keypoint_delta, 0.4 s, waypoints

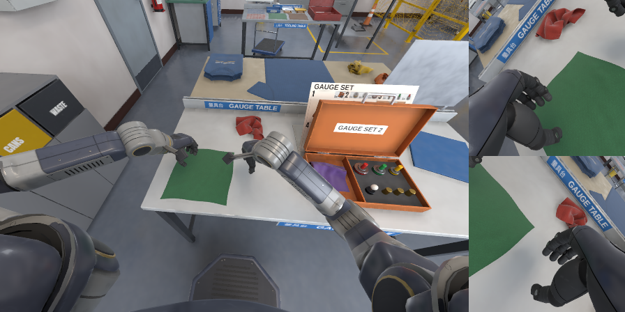R 53 495 348, 1 100 0, -20 0 98, 47, tips 15 16 125, 21 79 126, 4 78 125, -12 79 122, -27 79 109. L -171 492 373, 1 100 2, -43 2 -90, 43, tips 15 -18 125, 21 -76 126, 4 -76 126, -13 -77 121, -28 -79 109. Base. Head 5 52. Camera 606, 0 79 61, 100 0 0

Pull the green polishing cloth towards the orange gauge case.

R454517508496501511500500491t500502500i500496500m500498499r500498500l500499500 L465521511500498494493503487t500500500i500500500m500500500r500500500l500500500 B500500500
